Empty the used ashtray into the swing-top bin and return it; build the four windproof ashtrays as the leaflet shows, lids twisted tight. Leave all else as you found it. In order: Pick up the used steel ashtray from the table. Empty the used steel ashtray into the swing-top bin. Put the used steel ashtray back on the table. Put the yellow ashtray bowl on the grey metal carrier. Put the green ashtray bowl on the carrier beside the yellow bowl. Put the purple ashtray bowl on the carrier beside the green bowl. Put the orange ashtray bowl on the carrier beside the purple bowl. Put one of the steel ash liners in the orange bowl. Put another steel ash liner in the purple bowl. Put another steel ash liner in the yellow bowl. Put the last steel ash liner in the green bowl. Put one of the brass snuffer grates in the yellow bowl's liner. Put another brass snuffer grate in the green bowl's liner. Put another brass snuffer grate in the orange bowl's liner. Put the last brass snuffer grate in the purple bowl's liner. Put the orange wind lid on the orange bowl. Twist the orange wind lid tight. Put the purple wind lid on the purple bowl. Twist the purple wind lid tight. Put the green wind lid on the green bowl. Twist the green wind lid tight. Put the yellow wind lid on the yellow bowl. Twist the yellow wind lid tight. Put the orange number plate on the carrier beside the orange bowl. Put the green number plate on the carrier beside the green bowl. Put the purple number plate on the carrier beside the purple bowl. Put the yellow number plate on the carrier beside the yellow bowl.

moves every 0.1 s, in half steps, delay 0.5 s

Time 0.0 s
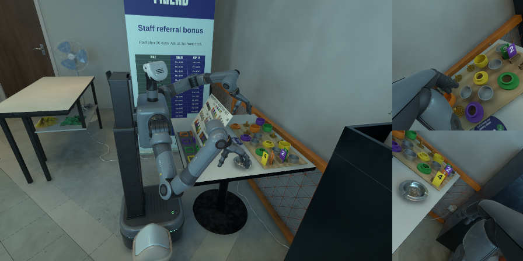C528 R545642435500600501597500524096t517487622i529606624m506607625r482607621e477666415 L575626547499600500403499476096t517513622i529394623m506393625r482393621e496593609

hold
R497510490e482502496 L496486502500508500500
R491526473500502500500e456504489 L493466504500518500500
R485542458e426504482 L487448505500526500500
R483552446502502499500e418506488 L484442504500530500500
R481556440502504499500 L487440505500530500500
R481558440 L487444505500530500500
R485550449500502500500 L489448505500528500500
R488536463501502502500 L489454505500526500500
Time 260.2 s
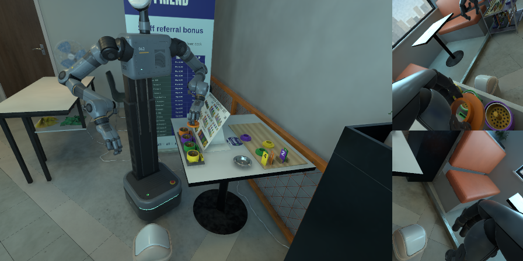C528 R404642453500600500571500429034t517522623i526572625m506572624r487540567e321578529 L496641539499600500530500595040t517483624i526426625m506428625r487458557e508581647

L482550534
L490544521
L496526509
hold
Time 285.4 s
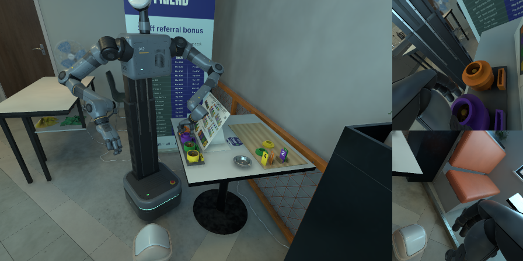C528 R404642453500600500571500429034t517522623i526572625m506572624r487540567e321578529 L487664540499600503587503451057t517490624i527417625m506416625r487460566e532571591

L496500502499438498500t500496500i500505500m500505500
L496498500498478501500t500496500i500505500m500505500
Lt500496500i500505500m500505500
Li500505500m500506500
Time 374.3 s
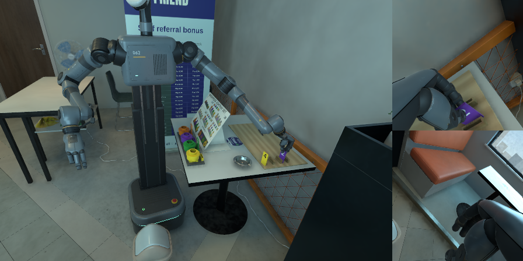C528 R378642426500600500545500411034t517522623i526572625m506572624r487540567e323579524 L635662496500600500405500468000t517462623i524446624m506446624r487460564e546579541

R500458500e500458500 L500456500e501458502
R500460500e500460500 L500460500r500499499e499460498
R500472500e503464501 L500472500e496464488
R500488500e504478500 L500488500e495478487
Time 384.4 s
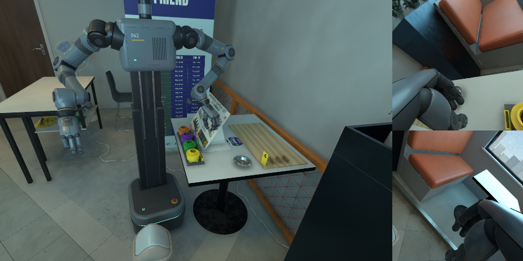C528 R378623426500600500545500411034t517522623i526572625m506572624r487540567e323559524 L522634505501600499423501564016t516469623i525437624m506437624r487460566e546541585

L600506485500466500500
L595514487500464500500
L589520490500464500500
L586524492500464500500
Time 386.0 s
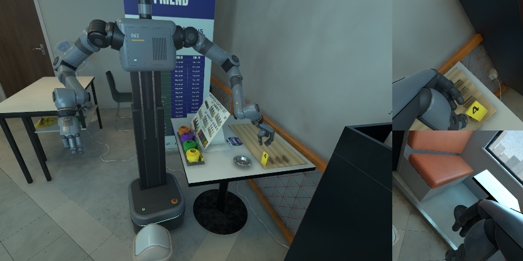C528 R378623426500600500545500411034t517522623i526572625m506572624r487540567e323559524 L600646488499600500401499486016t516469623i525437624m506437624r487460566e550552560

hold
hold
L500508500501492497500
L497524499501480497500
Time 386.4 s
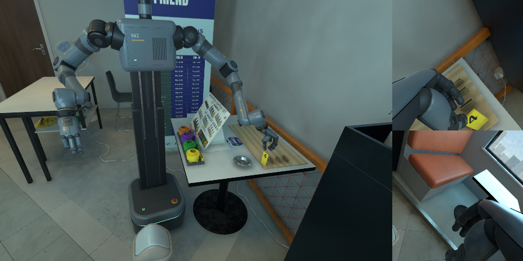C528 R378623426500600500545500411034t517522623i526572625m506572624r487540567e323559524 L606653487499600500403499477016t516469623i525437624m506437624r487460566e547558552

L495536498499480498500
L496540500499488498500t500501500
L500530500t500497500i500504500m500504500e489512474
L500516500
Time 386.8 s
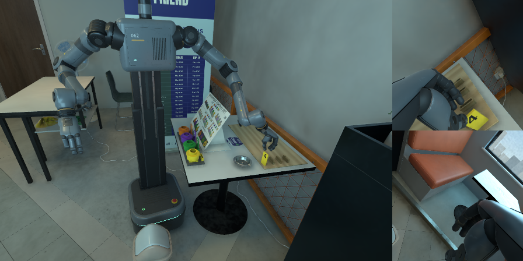C528 R378623426500600500545500411034t517522623i526572625m506572624r487540567e323559524 L606653488499600500403499477016t516469623i525437624m506437624r487460566e547559552

L501506502i500504500m500505500
Lt500497500i500505500m500505500
L500500500m500505500
Lt500497501i500505500m500505500
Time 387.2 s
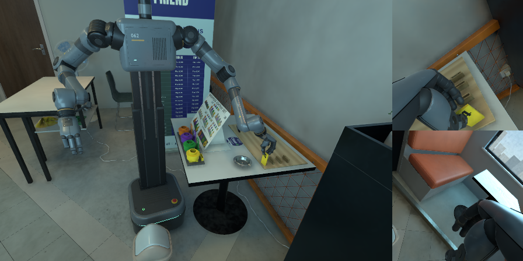C528 R378623425500600500545500411034t517522623i526572625m506572624r487540567e323559524 L605661487501600500406501465016t516470623i525437624m506437624r487460566e543564546

Lt500497501i500505500m500505500
Lt500496500i500505500
Lt500498499i500501499m500501499
Lt501494497i500502498m500502498r500499499
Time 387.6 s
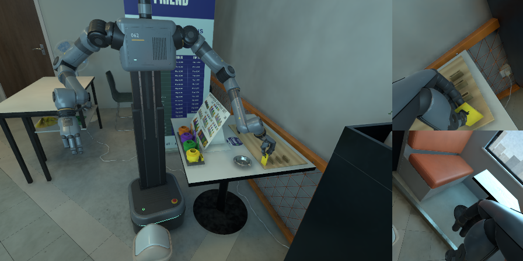C528 R378623426500600500545500411034t517522623i526572625m506572624r487540567e323559524 L605662487501600500406501466008t517466623i525441625m506442624r487460566e542564544

Lt501490496i500503498m500503497r500500497
L500496500t501490497m500504498
L500486500i500504498r500500497
L500476500i500505498r500500497
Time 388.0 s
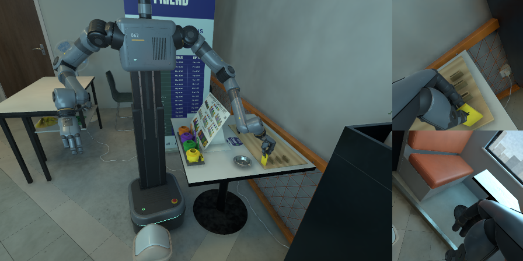C528 R378623426500600500545500411034t517522623i526572625m506572624r487540567e323559524 L605662487501600500406501466001t516464624i524447625m506447625r487460566e542564544

L500468500r500500497
L500464500r500500497
L500464500
L487468500r500499497
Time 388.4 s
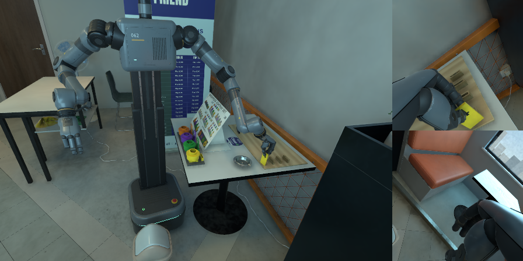C528 R378623426500600500545500411034t517522623i526572625m506572624r487540567e323559524 L605662487501600500406501466000t517463623i524446624m506447624r487460564e543564544

L462474499
L436478499
L421478500502500499500r500499499e504490529
L411478501e504490529
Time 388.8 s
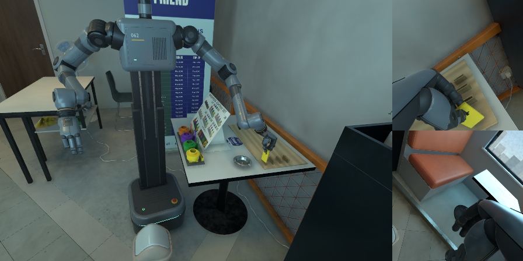C528 R378623426500600500545500411034t517522623i526572625m506572624r487540567e323559524 L605656487501600500406501466000t517463623i524446624m506447624r487460561e545561548

L404478502500502500500e501494529
L401482504501504502500
L402484505501506502500
L400488506500508500500
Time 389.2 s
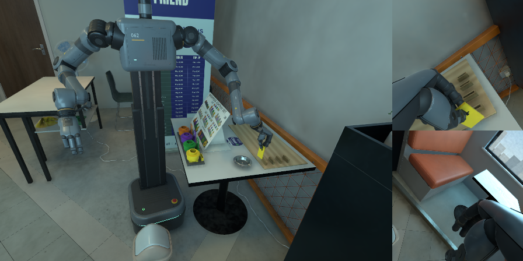C528 R378623426500600500545500411034t517522623i526572625m506572624r487540567e323559524 L596649487501600500406501466000t517463623i524446624m506447624r487459558e547559554

L399492509502508499500
L398498512503508501500e487514509
L398504512501508502500e485518506
L400512511500506500500e479526502
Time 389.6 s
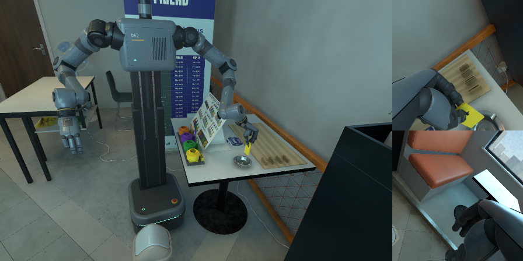C528 R378623426500600500545500411034t517522623i526572625m506572624r487540567e323559524 L575644488502600500405502468000t517463623i524446624m506447624r487458557e547557561

L401516513500504500500e475532499
L404522513500504500500e471536497
L404528513e465540493
L414528512
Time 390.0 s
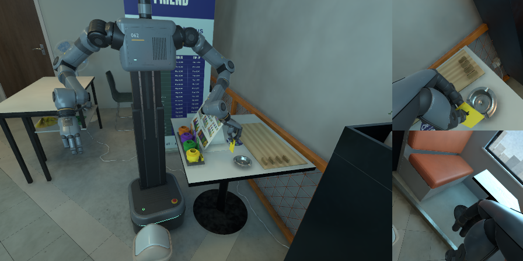C528 R378623426500600500545500411034t517522623i526572625m506572624r487540567e323559524 L556643490502600501404502473000t517463623i524446624m506447624r487458557e544560564

L431526511
L448524509
L458520506
L472516503
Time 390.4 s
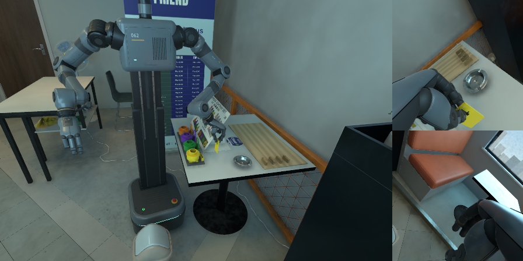C528 R378623426500600500545500411034t517522623i526572625m506572624r487540567e323559524 L531647493502600500403502477000t517463623i524446624m506447624r487458557e539566564

L487506502
hold
hold
L502500499
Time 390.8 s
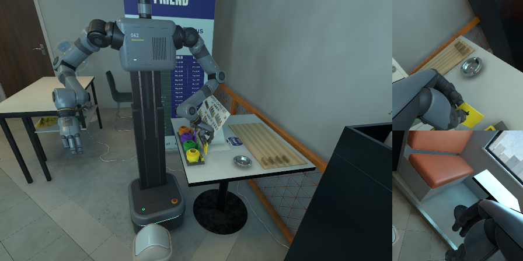C528 R378623426500600500545500411034t517522623i526572625m506572624r487540567e323559524 L517652495502600501403503477000t517463623i524446624m506447624r487458557e532574563

L499502498502502499500
L495506496502504499500
L494508496502506499500
L495508496502506499500
L495508496
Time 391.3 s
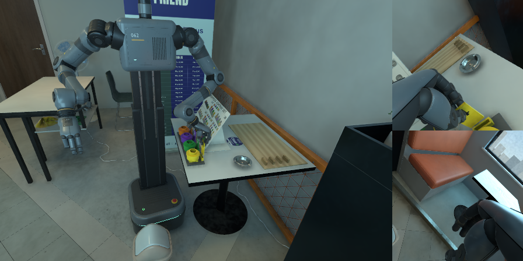C528 R378623426500600500545500411034t517522623i526572625m506572624r487540567e323559524 L514653496502600500403502477000t517463623i524446624m506447624r487458557e530575563

L496510497500502500500
L500512500
L500512500
L500510500e504500494
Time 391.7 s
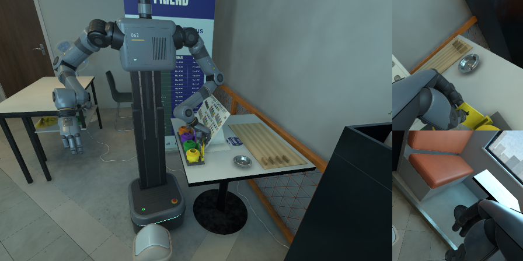C528 R378623426500600500545500411034t517522623i526572625m506572624r487540567e323559524 L514654495503600501402503479000t517463623i524446624m506447624r487458557e529576562

L500510500
L500510500
L498512501
L500512500
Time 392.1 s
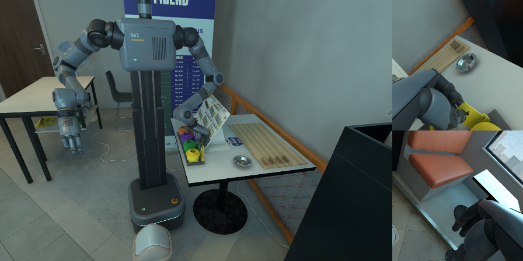C528 R378623426500600500545500411034t517522623i526572625m506572624r487540567e323559524 L513656495503600502402503481000t517463623i524446624m506447624r487458557e528577561

L501512502
L500508500
L500504500
hold
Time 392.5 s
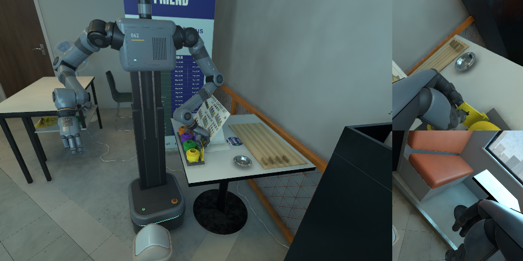C528 R378623426500600500545500411034t517522623i526572625m506572624r487540567e323559524 L513659495503600502402503481000t517463623i524446624m506447624r487458557e528577560

hold
Lt500493498i500504499r500499499
Lt500497499i500501499m500501499
Lt500501500i500499500m500499500r500501500
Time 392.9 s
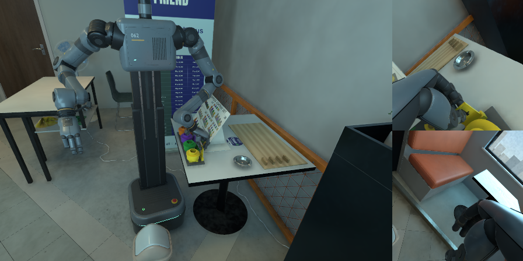C528 R378623426500600500545500411034t517522623i526572625m506572624r487540567e323559524 L513661495503600502402503481000t517463623i524446624m506447624r487458557e528578559

Lt500501500r500501501
Lt500502500i500498500m500498500
Lt500502500i500497500m500497500
Lt500505500i500495500m500494500r500500501
Lt500504500i500495500m500494500r500501505
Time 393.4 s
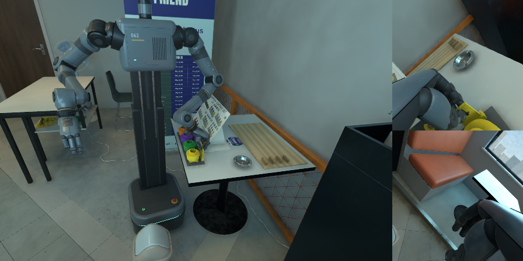C528 R378623426500600500545500411034t517522623i526572625m506572624r487540567e323559524 L513662495503600502402503481000t516463623i524446624m506447624r486457556e528578559

Lr500501505
Lr500501506
Li500499500m500499500r500501505
L500498500
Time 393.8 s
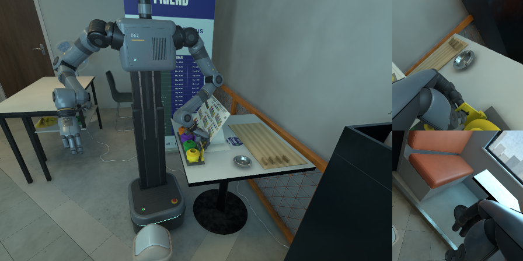C528 R378623426500600500545500411034t517522623i526572625m506572624r487540567e323559524 L513662495503600502402503481005t516465623i524443624m506444624r487458557e528578559

L500496500r500500502
L500490500
L501480502
L501466502
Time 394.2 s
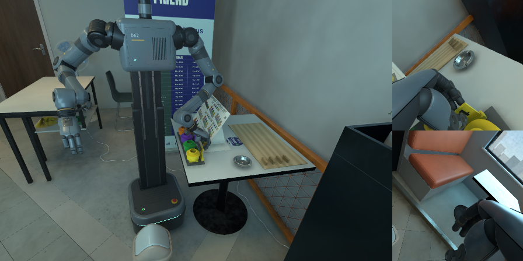C528 R378623426500600500545500411034t517522623i526572625m506572624r487540567e323559524 L513661495503600502402503481014t516469623i525439624m506439624r487459562e528578559

L500454500t501503500i500496500m500497500
L501446493500502500500t501509500i501491500m500491500e517486503
L502442486500504500500t500514500i501486500m500486500e518486495
L504440469501510502500t500517500i502483500m500483500e520486487
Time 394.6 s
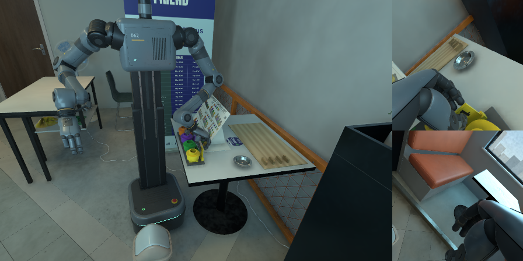C528 R378623426500600500545500411034t517522623i526572625m506572624r487540567e323559524 L513660495503600502402503481014t516469623i525438624m506438624r487460566e528577559

L509440455501516502500t500518500i502482500m500482500e523484479
L510444441499522503500t500519500i502482500m500482500
L513452433499528503500t500516500i501485500m500484500
L513456428499530503500
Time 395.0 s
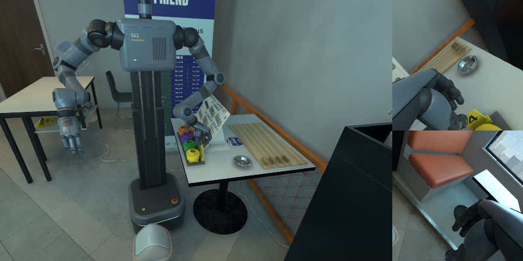C528 R378623426500600500545500411034t517522623i526572625m506572624r487540567e323559524 L513651494503600502402503482020t517472623i525435624m506435624r487460566e530575561

L513458428499530503500t500505500
L510464436499528503500e523478466
L508472451499522503500e519480472
L505482470498512501500
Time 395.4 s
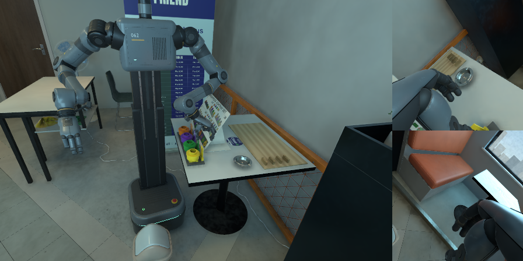C528 R378623426500600500545500411034t517522623i526572625m506572624r487540567e323559524 L515638485502600501400502493063t517493623i527413624m506413624r487460566e535572557

hold
hold
hold
hold
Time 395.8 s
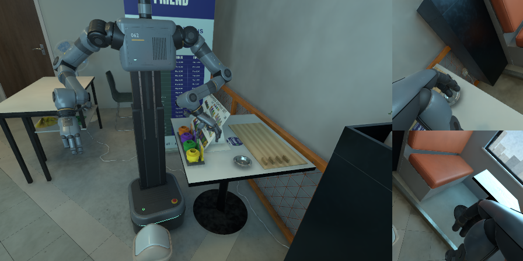C528 R378623426500600500545500411034t517522623i526572625m506572624r487540567e323559524 L517630471500600501401500513083t517503623i528404624m506403624r487460566e540568549

hold
hold
hold
hold
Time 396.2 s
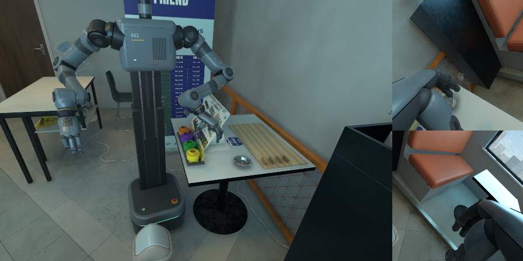C528 R378623426500600500545500411034t517522623i526572625m506572624r487540567e323559524 L518627466499600500402499521083t517503623i528404624m506403624r487460566e541566547

hold
hold
hold
hold
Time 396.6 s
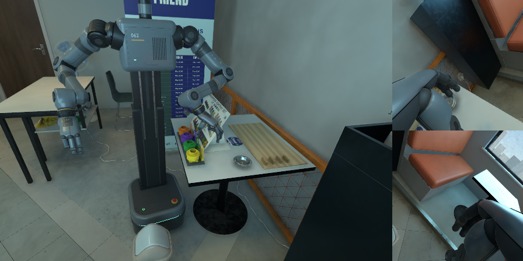C528 R378623426500600500545500411034t517522623i526572625m506572624r487540567e323559524 L518627466499600500402499521083t517503623i528404624m506403624r487460566e541566547

hold
hold
hold
hold
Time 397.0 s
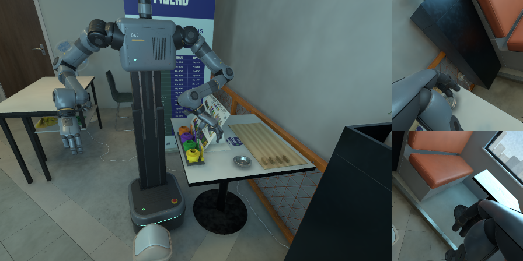C528 R378623426500600500545500411034t517522623i526572625m506572624r487540567e323559524 L518627466499600500402499521083t517503623i528404624m506403624r487460566e541566547

done
